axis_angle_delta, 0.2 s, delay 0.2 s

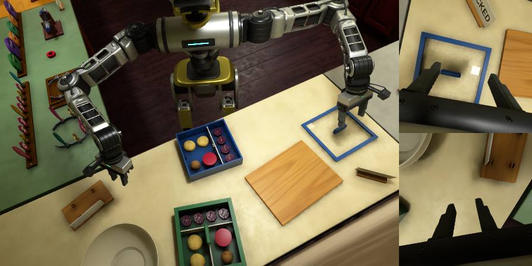R 520 -305 144, 21 -14 -97, -45 -89 4, 36. L 326 546 149, 31 16 -94, 46 -89 0, 86. Base. Camera 854 44 940, -54 -7 -84, 1 100 -9

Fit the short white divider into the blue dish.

right position: 5.0 -8.8 0.0; rotation: -0.11 -0.34 -0.94 10.0
left position: 0.0 0.0 0.0
base: 0.0 0.0 0.0
